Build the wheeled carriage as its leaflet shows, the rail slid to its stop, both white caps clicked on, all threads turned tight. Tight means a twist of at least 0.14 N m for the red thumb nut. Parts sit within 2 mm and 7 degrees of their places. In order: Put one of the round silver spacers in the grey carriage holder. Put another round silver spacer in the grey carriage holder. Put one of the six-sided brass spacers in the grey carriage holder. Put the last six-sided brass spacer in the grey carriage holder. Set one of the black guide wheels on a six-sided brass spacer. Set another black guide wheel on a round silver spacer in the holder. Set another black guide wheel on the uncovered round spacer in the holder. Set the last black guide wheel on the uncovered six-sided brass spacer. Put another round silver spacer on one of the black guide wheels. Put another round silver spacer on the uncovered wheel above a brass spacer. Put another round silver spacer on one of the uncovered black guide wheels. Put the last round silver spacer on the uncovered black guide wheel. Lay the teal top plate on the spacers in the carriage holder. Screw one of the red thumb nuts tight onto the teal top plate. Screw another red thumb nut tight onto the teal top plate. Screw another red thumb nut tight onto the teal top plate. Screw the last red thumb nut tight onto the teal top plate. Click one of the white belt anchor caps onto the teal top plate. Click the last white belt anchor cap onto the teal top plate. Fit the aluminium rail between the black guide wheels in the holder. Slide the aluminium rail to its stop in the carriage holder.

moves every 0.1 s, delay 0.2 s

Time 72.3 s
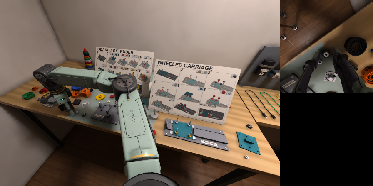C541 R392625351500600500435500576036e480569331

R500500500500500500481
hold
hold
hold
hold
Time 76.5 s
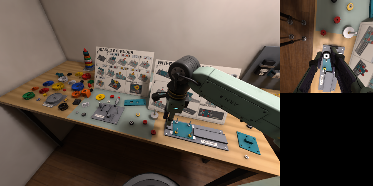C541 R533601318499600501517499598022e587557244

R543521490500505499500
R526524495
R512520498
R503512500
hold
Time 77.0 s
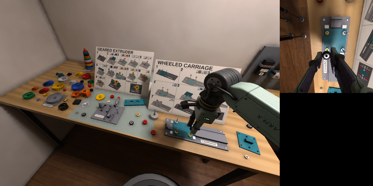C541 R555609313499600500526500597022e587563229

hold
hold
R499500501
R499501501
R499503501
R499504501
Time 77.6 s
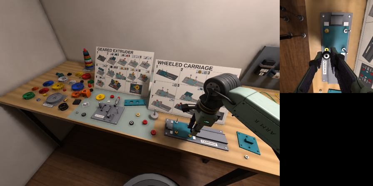C541 R555611313500600500526500597022e587563229

R499505501
R500505500
R500506500
R500507500
R500506500
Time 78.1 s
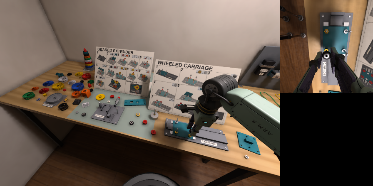C541 R555613313500600500526500597022e587564230

R500505500
R500505500
R500505500
R500505500500501500500
R500506500
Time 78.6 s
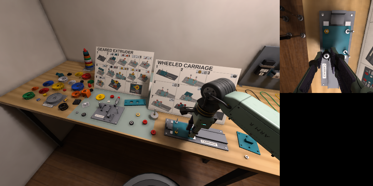C541 R555616313500600500526500597022e587566229

R499506500
R499505500
R499505500
R500506500
R500505500
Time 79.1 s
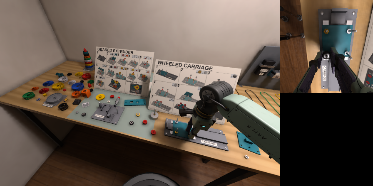C541 R555619313500600500527500596022e588567229

hold
hold
R499501500500500500510
R499501500500500500508
hold
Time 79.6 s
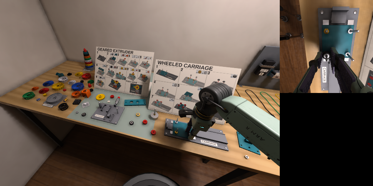C541 R555620313500600500527500596022e588567229

hold
R501495500
R501487500
R503475501500500500505
R506462501
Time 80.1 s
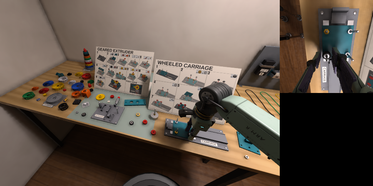C541 R555618313500600500527500596031e588567229

R520459503e495477498
R540467507e493474495
R557480510e495482496
R563492510
R566498511
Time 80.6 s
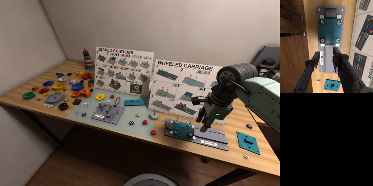C541 R570602316500600500527500596036e585556228

R565501511
R567501511
R567502511
R567501511
R567502511
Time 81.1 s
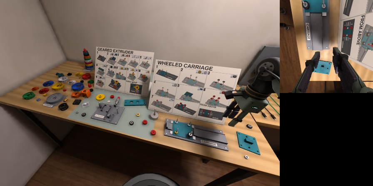C541 R603601322499600500527500596036e587559235

R567505511
R565513511
R553524510
R539537507
R523540504
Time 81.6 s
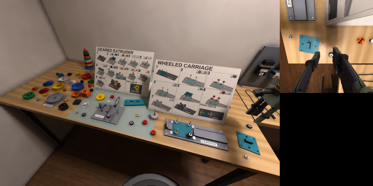C541 R635606327498600500527500596036e587562253

R511533502
R503520502
R500509501
hold
R500501500
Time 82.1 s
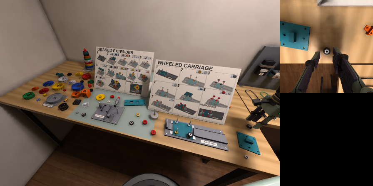C541 R641619328500600500527500596036e588569256

hold
R500504500
R500510501
R500515501
R500516502
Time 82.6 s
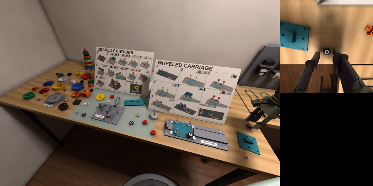C541 R641621328500600500527500596036e588570256

R500512501
hold
hold
hold
R500500500500500500482
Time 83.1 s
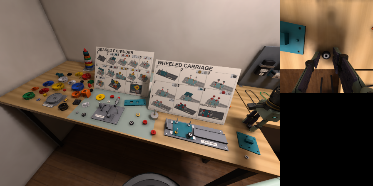C541 R641626329500600500527500596036e588572256

hold
hold
hold
hold
hold
R500500500500500500493
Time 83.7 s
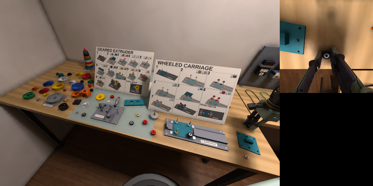C541 R641626329500600500527500596023e588572256

R500500500500500500504
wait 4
R500492500
R499483500
R497469500
R492460500
R481454500
R467456499
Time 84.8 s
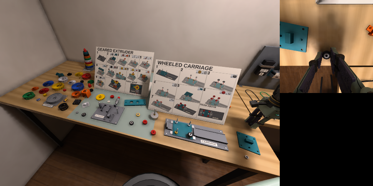C541 R640617329500600500527500596022e588566256

R454469499
R444484499
R438494499
R436499499
R436500499
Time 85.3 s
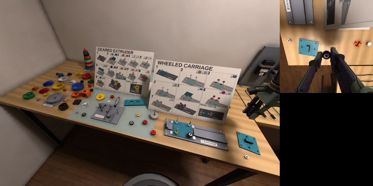C541 R620601328501600500527499596022e587559244

R436501500
R437500500
R437501500
R437502500
R439506500
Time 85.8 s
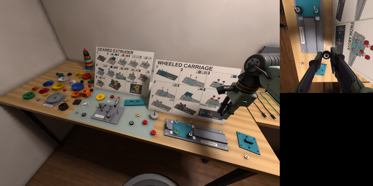C541 R587601328501600500527499596022e586556239

R446514500
R458522500
R474524500
R488520500
R496511500
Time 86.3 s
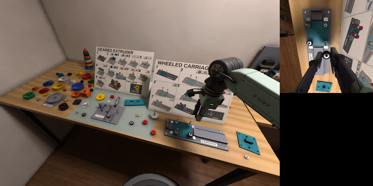C541 R561607328501600500527500596022e587557242

hold
hold
R501500501
R501501501
R500502502
R500504501
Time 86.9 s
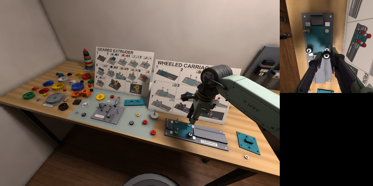C541 R559611328500600500527500596022e587559242

R500505501
R500506500
R500505500
R500507500
R500508500
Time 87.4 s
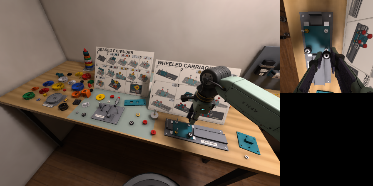C541 R559613328500600500526500596022e587560243

R500506500
R500505500
R500505500
R500505500
R500506500
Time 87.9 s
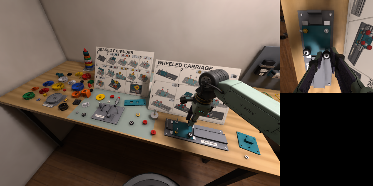C541 R559616328500600500527500596022e588561242

R500506500
R500506500
R500505500
R500505500
R500505501
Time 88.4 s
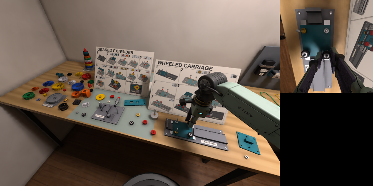C541 R559619328500600500527500596022e588562242

hold
hold
R500501500500500500510
R500501500500500500508
hold
